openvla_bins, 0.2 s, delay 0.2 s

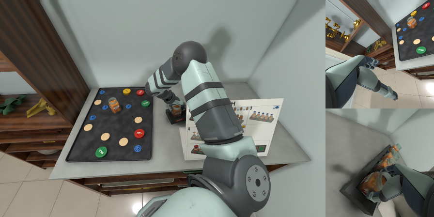R 81 2 751, 0 67 75, 94 -26 24, 54, tips 13 6 105, 17 73 105, 3 73 105, -10 71 102. L -383 184 261, 0 66 75, 62 59 -51, 81, tips 13 10 103, 18 -89 104, 3 -89 105, -11 -90 102. Base. Head -39 49. Camera 639, 0 -66 -75

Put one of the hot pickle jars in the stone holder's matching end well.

128 124 123 128 128 128 195 128 124 128 128 132 128 128 132 128 128 132 128 128 128 128 128 128 128 255 128 128 128 128 128 128 128 128 128 128 128 128 128 128 128 128 128
